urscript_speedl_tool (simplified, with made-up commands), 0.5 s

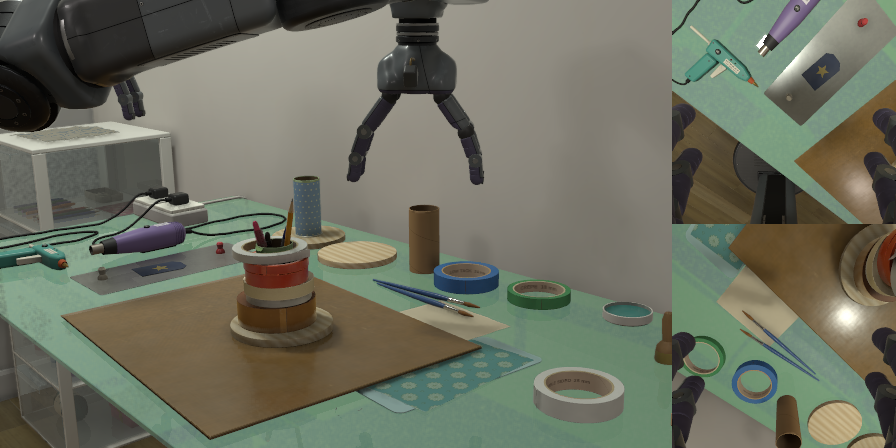R 108 233 1239, -2 100 0, -99 -2 17, 151, tips 22 -87 176, 22 87 176, -22 87 176, -22 -87 176. L -437 161 1505, 0 100 0, 98 0 -18, 151, tips 22 88 176, 22 -88 176, -22 -88 176, -22 88 176. Camera 457, -1 24 97, 100 3 0

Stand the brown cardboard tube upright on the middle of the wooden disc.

right: speedl(in_tool([-0.030, 0.004, -0.008, 0.03, -0.01, 0.01]), a=5)
right: rq_move(0)
right: set_thumb([0.000, 0.000, 0.000])
right: set_index([0.000, 0.000, 0.000])
right: set_middle([0.000, 0.000, 0.000])
right: set_ring([0.000, 0.000, 0.000])
left: speedl(in_tool([0.000, 0.000, 0.000, 0.00, 0.00, 0.00]), a=5)
left: rq_move(0)
left: set_thumb([0.000, 0.000, 0.000])
left: set_index([0.000, 0.000, 0.000])
left: set_middle([0.000, 0.000, 0.000])
left: set_ring([0.000, 0.000, 0.000])
